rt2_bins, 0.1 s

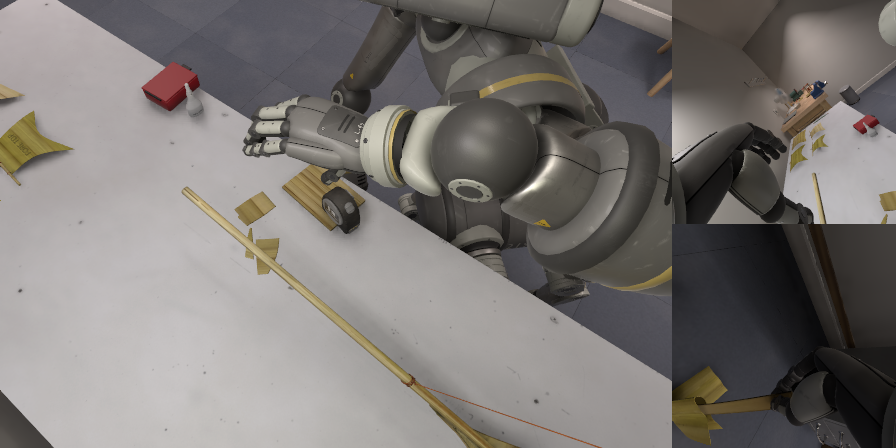R 539 -38 243, 11 -46 -88, 76 61 -23, 0, tips 13 34 104, 17 43 105, 3 42 105, -10 38 102, -23 40 92. L 572 272 1092, 38 -26 -89, -74 50 -45, 66, tips 12 0 104, 18 -79 105, 4 -78 106, -11 -79 102, -23 -80 90. Camera 578 566 1466, -8 -48 -87, -99 14 1

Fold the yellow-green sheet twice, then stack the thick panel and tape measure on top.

0 129 126 128 128 129 115 255 128 128 128 128 128 128 128 128 128 128 128 128 128 128 128 128 128 128 128 128 128 46 128 128 128 128 128 128 128 128 128 128 128 128 128 128 128
